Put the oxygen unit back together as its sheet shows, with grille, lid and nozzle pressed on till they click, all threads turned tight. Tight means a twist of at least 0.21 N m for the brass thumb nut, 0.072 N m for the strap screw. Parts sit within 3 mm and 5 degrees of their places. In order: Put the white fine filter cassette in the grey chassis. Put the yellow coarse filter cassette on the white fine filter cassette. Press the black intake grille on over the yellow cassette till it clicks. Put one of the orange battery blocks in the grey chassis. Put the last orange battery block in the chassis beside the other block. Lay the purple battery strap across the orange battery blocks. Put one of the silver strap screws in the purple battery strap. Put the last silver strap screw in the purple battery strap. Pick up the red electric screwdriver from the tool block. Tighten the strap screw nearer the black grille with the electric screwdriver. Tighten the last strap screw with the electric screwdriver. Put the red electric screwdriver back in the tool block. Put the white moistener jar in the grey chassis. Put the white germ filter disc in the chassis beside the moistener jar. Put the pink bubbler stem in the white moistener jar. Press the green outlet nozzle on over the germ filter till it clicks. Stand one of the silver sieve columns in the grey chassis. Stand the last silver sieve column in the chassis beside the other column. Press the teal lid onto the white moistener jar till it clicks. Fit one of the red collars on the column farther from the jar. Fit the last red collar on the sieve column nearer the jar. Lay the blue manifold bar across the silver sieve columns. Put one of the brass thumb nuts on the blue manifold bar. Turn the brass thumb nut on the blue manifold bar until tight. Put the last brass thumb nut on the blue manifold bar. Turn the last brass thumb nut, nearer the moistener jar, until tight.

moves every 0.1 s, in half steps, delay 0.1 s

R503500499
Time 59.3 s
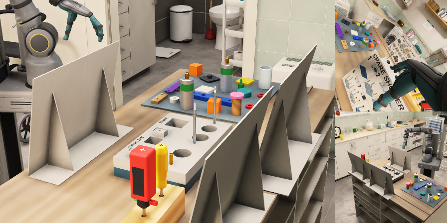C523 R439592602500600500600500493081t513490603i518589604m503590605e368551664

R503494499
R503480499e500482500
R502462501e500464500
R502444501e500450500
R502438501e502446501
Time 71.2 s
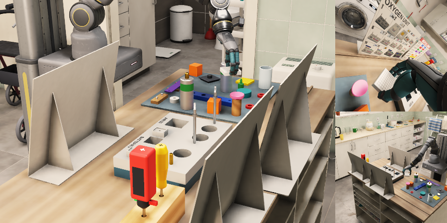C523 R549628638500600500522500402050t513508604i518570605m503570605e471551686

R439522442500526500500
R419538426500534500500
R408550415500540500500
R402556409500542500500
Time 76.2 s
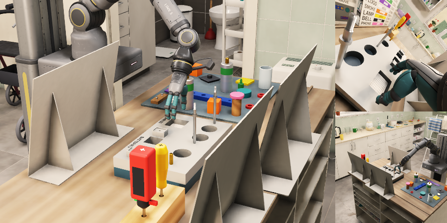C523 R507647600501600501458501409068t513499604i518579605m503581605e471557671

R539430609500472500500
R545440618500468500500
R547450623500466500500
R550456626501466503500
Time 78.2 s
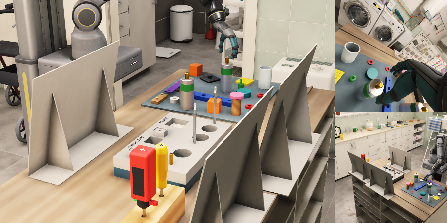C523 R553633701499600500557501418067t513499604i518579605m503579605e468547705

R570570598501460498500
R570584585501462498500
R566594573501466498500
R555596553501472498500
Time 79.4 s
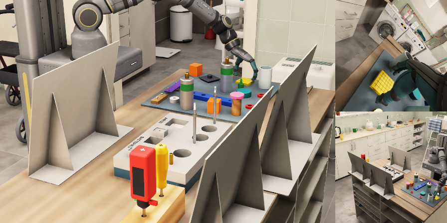C523 R572663723500600500581500441067t513499604i518579605m503579605e486575714

R499500497
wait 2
R499514497
R501526496503498499500t500503500i500497500m500497500
R501526496t500505500i500495500m500495500
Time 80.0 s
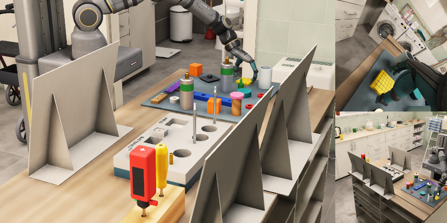C523 R572664723500600500581500441067t513499604i518579605m503579605e486575714

Rt500505500i500495500m500495500
R499504497500500500500t500505500i500495500m500495500
R499500497t500505500i500495500m500495500
Rt500505500i500495500m500495500
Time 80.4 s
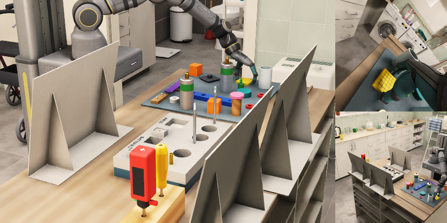C523 R572667723500600501581500442056t513505604i518573605m503573605e486577714

Rt500501500i500495500m500495500
Rt500503500i500498500m500499500
Rt500510500i500495500m500498500
Rt501518499i500492499m500497499
Rt501519498i500490499m500495499
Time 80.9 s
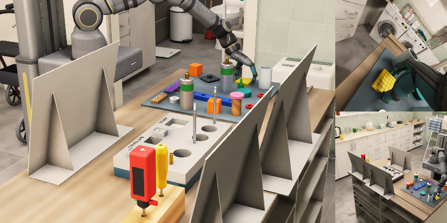C523 R572667723500600501581500442051t513506604i518570605m503571605e486577714

Rt501518498i500489499m500494499
Rm500493499
Ri499488499
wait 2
R499472497
R499444497
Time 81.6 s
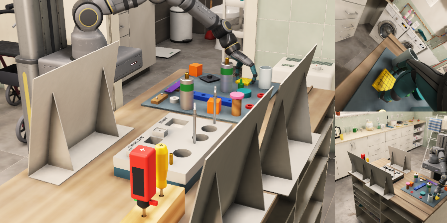C523 R572667723500600501581500442050t513508604i517570605m503570605e486577714

R497406492500502500500
R494382487500504500500
R487370472500510500500
R479368453500514500500
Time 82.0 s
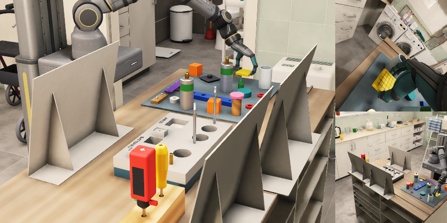C523 R572655722500600501581500441050t513508604i517570605m503570605e484569712

R469382430500522500500
R460398410500528500500
R452424391501534503500e456438457
R444448378501538503500e459446456
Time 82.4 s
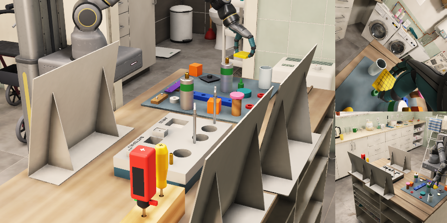C523 R568635713501600501574500433050t513508604i517570605m503570605e477556708

R441470370499540502500e464456460
R438488367499542502500
R438500367500542500500
R436510366500542500500
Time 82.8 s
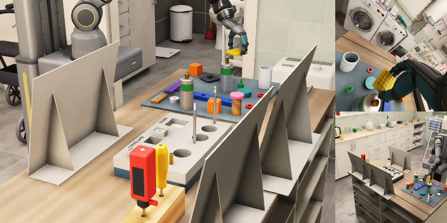C523 R559629693501600501558500418050t513508604i517570605m503570605e471548701

R436516366500542500500
R433520367499542502500
R434524370499540502500
R434526372500540500500
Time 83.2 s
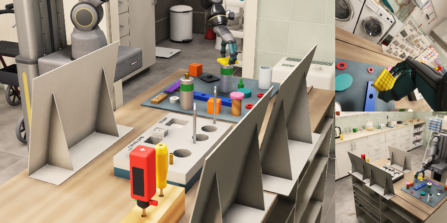C523 R548631671501600501537501407050t513508604i517570605m503570605e467545697

R434528372500540500500
R431528373500540500500
R431528373500540500500
R431528373500540500500
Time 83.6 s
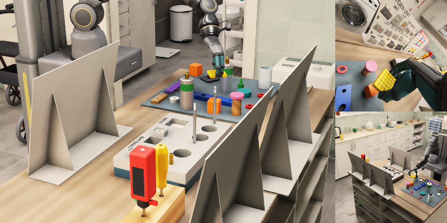C523 R538635650501600501515501401050t513508604i517570605m503570605e467545692

R429528372499542502500t499517498i500488499
R429528374499542502500
R426526375500540500500e506524446
R426524375500540500500
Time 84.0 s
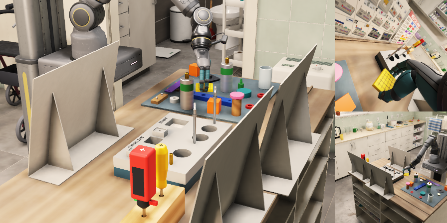C523 R527640630501600501492501400050t512508604i517570605m503570605e468548685

R424522374500540500500
R424522379500538500500
R430524392500536500500t502518498i500489499
R438528410500530500500
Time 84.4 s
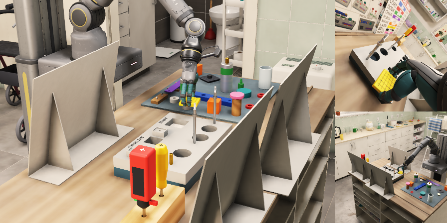C523 R515644609501600501470501405050t511508604i518570605m503570605e469553676

R459530439498520499500
R477532465
R491526486
R498520495
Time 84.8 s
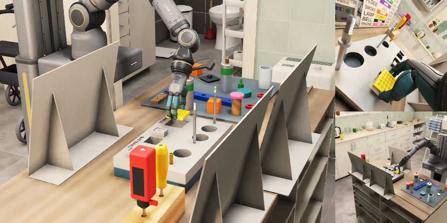C523 R507649598501600501457501410050t512508604i518570605m503570605e470558670

R498512499
hold
hold
hold
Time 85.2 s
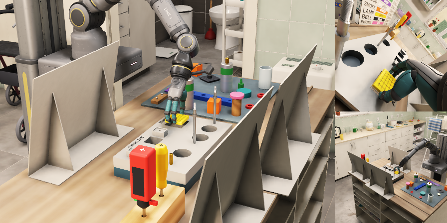C523 R506652597501600500457501410050t512508604i518570605m503570605e471559669

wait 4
Rt503518498
hold
hold
R500502500500502500500
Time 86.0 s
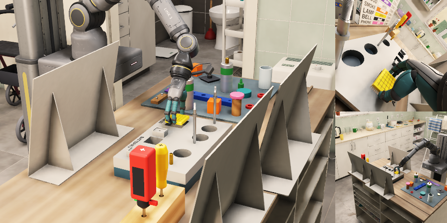C523 R506652597501600500457501410050t513508604i518570605m503570605e471559669

R500506500499504502500
R500510500
R500510500
R498510499
